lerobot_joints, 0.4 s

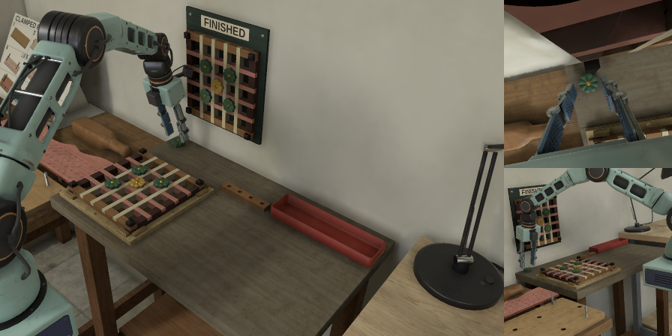R joints -23 52 2 63 -9 52 27, 682 264 50, 25 1 -97, 3 -100 0, 49. Torso joints 320. Base. Camera -151 -636 725, 67 50 -55, 62 -78 5
{"j1.pos": -23.2, "j2.pos": 52.4, "j3.pos": 2.2, "j4.pos": 62.6, "j5.pos": -9.4, "j6.pos": 51.8, "j7.pos": 27.3, "grip.pos": 35, "t1.pos": 320.3, "forward.pos": 0.0, "left.pos": 0.0, "turn_left.pos": 0.0}

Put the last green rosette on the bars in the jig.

{"j1.pos": -23.1, "j2.pos": 54.5, "j3.pos": 2.1, "j4.pos": 61.7, "j5.pos": -9.4, "j6.pos": 50.6, "j7.pos": 27.2, "grip.pos": 35, "t1.pos": 320.3, "forward.pos": 0.2, "left.pos": 0.2, "turn_left.pos": 0.0}
